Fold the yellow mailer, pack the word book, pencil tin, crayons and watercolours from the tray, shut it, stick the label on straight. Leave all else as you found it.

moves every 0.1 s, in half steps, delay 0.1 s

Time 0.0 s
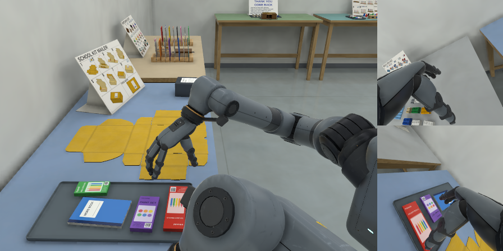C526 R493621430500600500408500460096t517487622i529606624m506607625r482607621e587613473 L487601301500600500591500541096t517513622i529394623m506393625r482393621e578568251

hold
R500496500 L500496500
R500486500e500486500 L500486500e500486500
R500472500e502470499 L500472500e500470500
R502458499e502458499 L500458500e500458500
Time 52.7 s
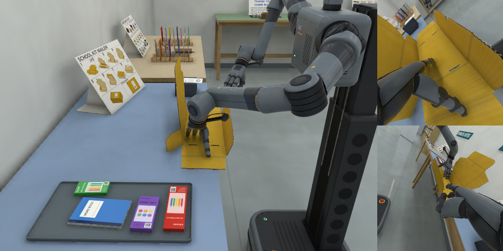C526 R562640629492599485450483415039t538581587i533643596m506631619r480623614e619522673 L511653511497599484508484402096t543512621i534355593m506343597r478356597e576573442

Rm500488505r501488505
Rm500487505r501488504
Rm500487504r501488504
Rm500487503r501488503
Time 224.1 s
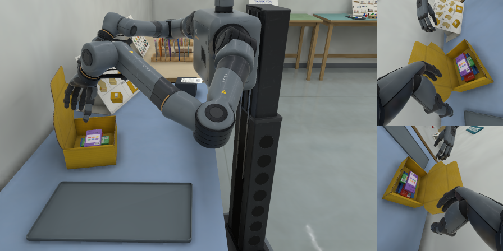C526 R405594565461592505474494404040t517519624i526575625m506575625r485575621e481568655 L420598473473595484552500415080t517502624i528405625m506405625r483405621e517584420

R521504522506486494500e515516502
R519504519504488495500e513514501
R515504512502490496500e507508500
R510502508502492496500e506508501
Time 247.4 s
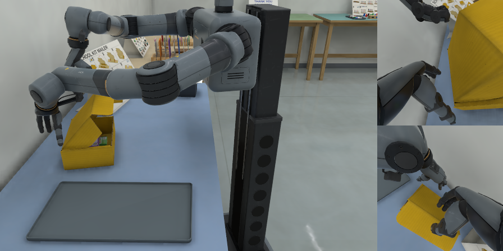C526 R416591508546589509413546484044t517517623i526577625m506577624r485577621e438555596 L391624484499600499554500416096t517513622i529395624m506393625r482393621e484561432

R502502499498500501500 L502504499
R504512502499500506500 L503520501
R509520504499500513500 L503540501500498500500
R511524502498500515500 L504546502
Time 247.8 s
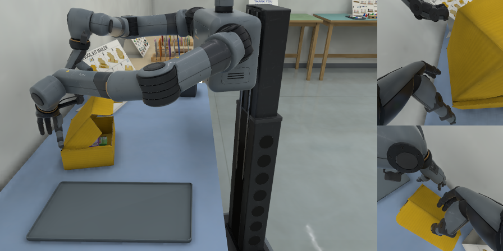C526 R417593508543590508412544484044t517517623i526577625m506577624r485577621e439556596 L391627484499600499554500416096t517513622i529395624m506393625r482393621e484562432

R513526501498498515500 L506544501
R513526501497498514500 L508538502e501510502
R514526503497500514500 L510530501500498500500
R512526504497500514500 L513520501
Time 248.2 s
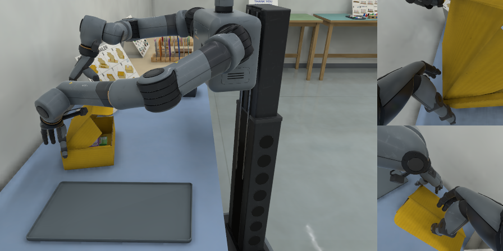C526 R419598508532594507407533482044t517517623i526577625m506577624r485577621e439559600 L392636485499600499554500416096t517513622i529395624m506393625r482393621e484566433

R512526504496498517500 L515514505
R514526503496500527500 L509508504
R511528502494500539500
R508528502491500546500
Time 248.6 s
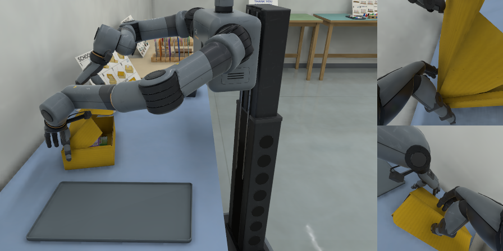C526 R421604509515599503403516481044t517517623i526577625m506577624r485577621e440562604 L394639485499600499555500417096t517513622i529395624m506393625r482393621e485567432

R507528503490500544500e506514513
R501532502493500538500
R493534500495500529500
R493536500497500521500t500503500 Li500499500
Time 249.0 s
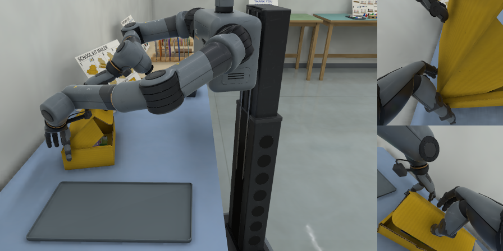C526 R421610509485599497403485481046t517514623i526577625m506577624r485577621e441565607 L395639485499600499555500417096t517513622i529395624m506393625r482393621e485567432

R496540500497500518500 Li500499499
R501540502497500521500t501505500
R505540504496502527500t501506500
R510542505495502529500t501507500e506526491 L501500502i500498500
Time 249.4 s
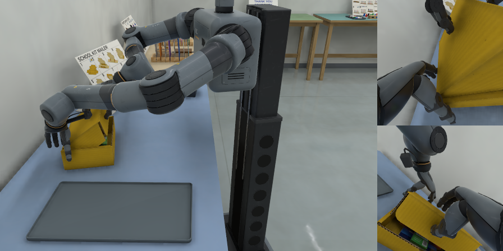C526 R421617509470595494407469481048t516513623i526577625m506577624r485577621e443570606 L395639485499600499555500417096t517513622i529395623m506393625r482393621e485567432

R513540506495500529500e505522490 L501500502
R518538505496500527500t501507500 Li500500501
R518536505496500524500
R512524504498500515500m500499500
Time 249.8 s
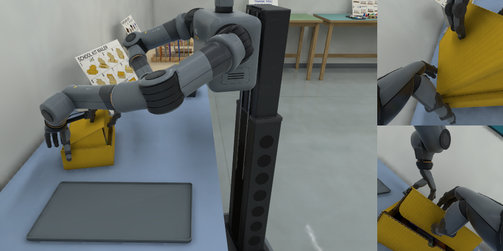C526 R425624509451587490415450483046t517516624i526579625m506578625r485577621e444575604 L394639485499600499555500417096t517513622i529392623m506393625r482393621e485567432

Rt501505500i500497500
Rm500497500 Li500501500
hold
R498502501501502494500i500496500m500496500
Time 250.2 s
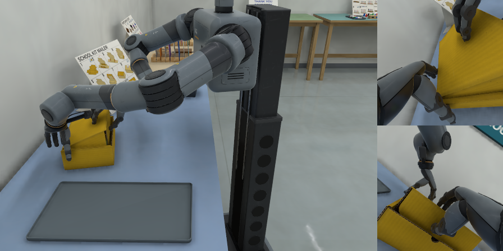C526 R426626510447584489417446483046t517516624i526579625m506579625r485577621e445578603 L394638485499600499555500417096t517513622i529394624m506393625r482393621e485567432

R506496501506502475500i500496499
R513488501509502454500i500496499m500496499e497482514
R514486500511502443500i500496499m500495499e494476513 Li500497499
R511488498511500443500m500495499e494480509
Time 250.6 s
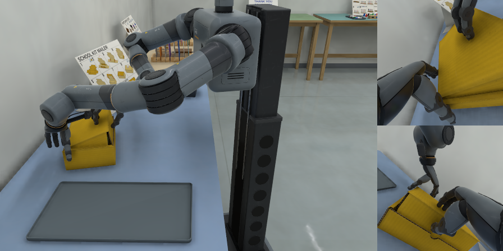C526 R428624510468594494407467482042t518519624i526576624m506579625r485577621e445576605 L395639485499600499555500417096t517513622i529398625m506393625r482393621e485567432

R504494500511500446500t499498500i500499500m500495499e496486505
R500500500510500449500t499496500i500502501
R500510500508500457500t499496500
R502518499505500466500
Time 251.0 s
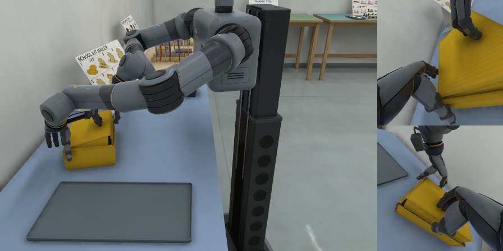C526 R430624510507600502402507481041t517518624i526576625m506575624r485577621e444573606 L395639485499600499555500417096t517513622i529395624m506393625r482393621e486567432

R502522499502500477500m500501500
R503526501502500485500m500503501
R503524501502500492500
R501518502502500496500
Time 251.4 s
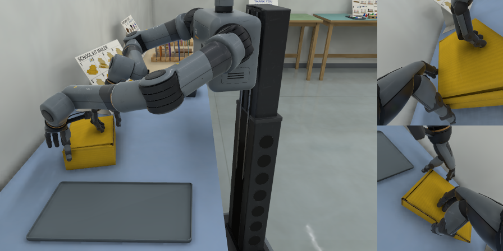C526 R431629510522597504404523481043t517517624i526577625m506576625r485577621e444574606 L395639485499600499555500417096t517513622i529395624m506393625r482393621e486567432

R500512500
R500508500
Ri500500499
R501506502501500497500
hold
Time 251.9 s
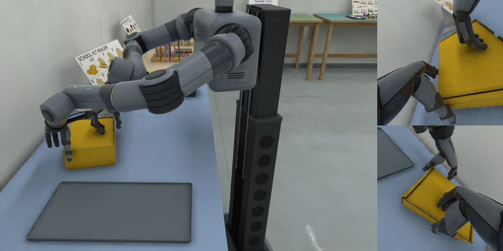C526 R431630510523597505405523481043t517517624i526577625m506577625r485577621e444575605 L395639485499600499555500417096t517513622i529395624m506393625r482393621e486567432

hold
R501480502t500503500i500499501m500497500r500497500 L496476498t500497501i500503501m500503500r500503500
R499456506500500500500t500505500i500496501m500495500r500495500e493476507 L492452495t499492502i499508501m500508500r501508500
R487446513499496506500t500505500m500495500r500495500 L495440484500502500500t499489502i499511501m500511500r501512500
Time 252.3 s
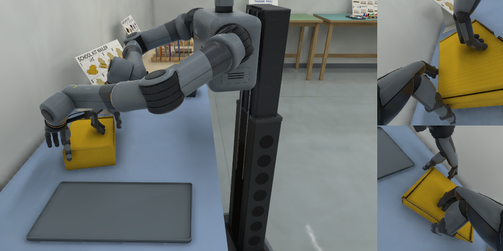C526 R431629510524597505405525481043t517517624i526577624m506576625r485577621e444575605 L394637485499600499555500417096t517513622i529396624m506394625r482394621e486566431

R477452524496492509500t500504500i500495500m500496500r500496500 L503444472t500489501i499509500m500511500r501512500
R462458541494488516500i500498500m500499500 L512442455t500488500i500505498m500511500r501512500
R452466554494484520500t501508498i500495499m500497499 L518444443500498500500t500490500i499506499m500512500r501512500
R444470561493480523500t500502500i500499500m500499500r500499500 L524446437501494502500t500490500i499509500m500512500r501512500e540466465
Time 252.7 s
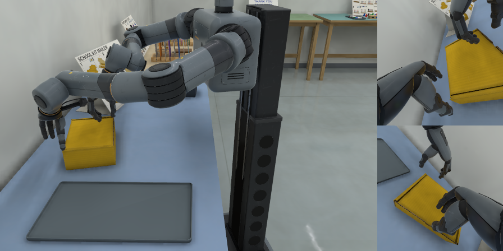C526 R426619516517599503404517476032t517522624i526572625m506571625r485571621e444569613 L395624479499600499554500416073t517498624i528409625m506408625r483409621e488561428

R442472565492480524500t500499500i500499500 L532450435503490501500t500490500i499511500m500512500r501512500e552466462
R442472565492480524500 L541452434507478503500t500491500i499510500m500512500r501512500e574466456
R444474561493482523500 L553458433509464506500t500491500i499511500m500511500r500505500e591460454
R467484538495488515500 L562464437510454508500t500491500i499506500m500506500r500505500e602452459
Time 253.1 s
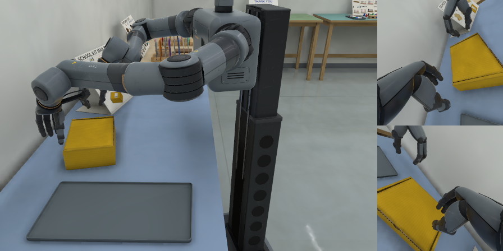C526 R412613529499600499408498461029t517524623i526570625m506570625r485570621e451563630 L401613465497600501562503422048t517486624i526421625m506423625r485425621e501554419

R491494513 L568470443510452508500t500497500i499506500m500503500
L576478452509458506500t500496500
R499500498 L582484462508466505500t500497499i500504499m500501499
L592492470506474501500i500501500
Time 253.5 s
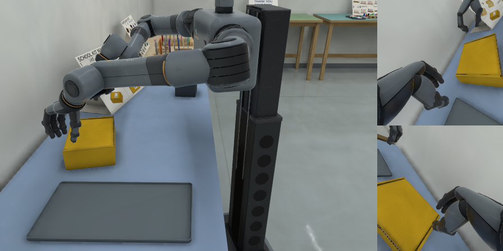C526 R408611534492600496411492456030t517523623i526570625m506570625r485570621e455561636 L416606452489599505584512447033t517479624i526429625m506430625r485429621e524543412

L591498480502484499500t500499500
L560500490500492500500i500499500
Lm500500501
L499504498501500497500
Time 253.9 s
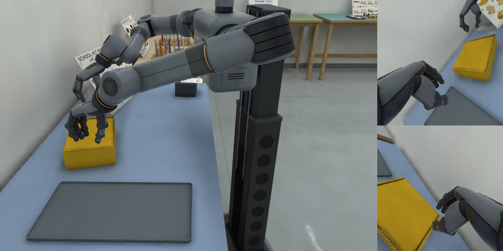C526 R408611534492600496410491456030t517523623i526570625m506570625r485570621e455561636 L433605448486599506590515460030t517477624i526430625m506430624r485429621e543532414

hold
L497500499
hold
B495500497
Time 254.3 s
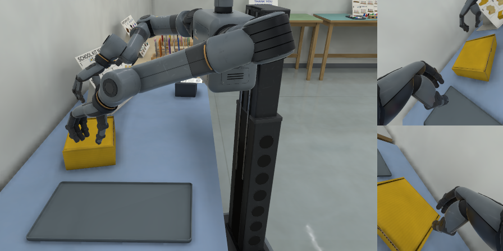C526 R407611534493600496410492456030t517523623i526570625m506570625r485570621e455561636 L433606447487599506591514460030t517477624i526430625m506430625r485429621e542532414

B486500492
B476500485
B467501479
L508494505 B458501473
